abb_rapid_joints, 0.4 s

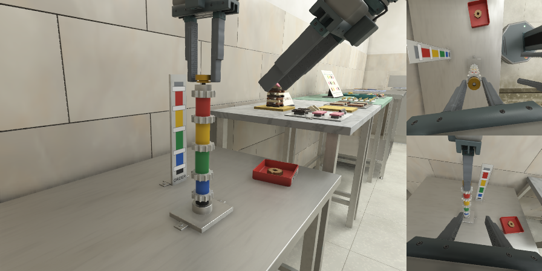R joints 131 -9 -101 114 -94 89 132, 499 116 311, 69 -14 -71, -20 -98 0, 66. L joints 128 21 -122 83 127 -81 137, 649 131 320, 0 0 -100, -100 4 0, 46. Torso joints 582. Base. Camera 385 588 318, 49 -84 -23, -86 -50 1
T_ROB_R: MoveAbsJ [130.5,-8.9,-101.4,114.2,-93.7,88.8,132.0], vmax, fine, tool0;
T_ROB_R: g_MoveTo 65.6;
T_ROB_L: MoveAbsJ [127.9,20.6,-122.0,82.9,127.3,-80.9,136.8], vmax, fine, tool0;
T_ROB_L: g_MoveTo 45.8;
Set_torso [581.8];
Set_base [0.0,0.0,0.0];

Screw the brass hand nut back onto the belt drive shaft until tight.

T_ROB_L: MoveAbsJ [128.2,20.6,-122.3,82.9,127.6,-80.6,139.7], vmax, fine, tool0;
T_ROB_L: g_MoveTo 5.8;
